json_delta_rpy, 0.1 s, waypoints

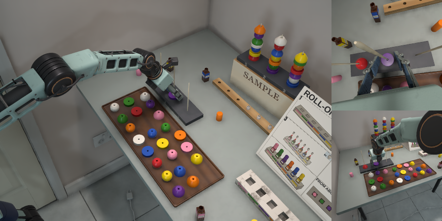R 836 62 43, 49 1 -87, 3 -100 1, 53. Camera 197 -749 1091, 39 53 -75, 80 -60 -1

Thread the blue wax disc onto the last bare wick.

{"arm": {"position": {"x": -3.9, "y": -1.2, "z": 23.2}, "rotation": {"roll": -0.1, "pitch": 0.3, "yaw": -0.5}}}
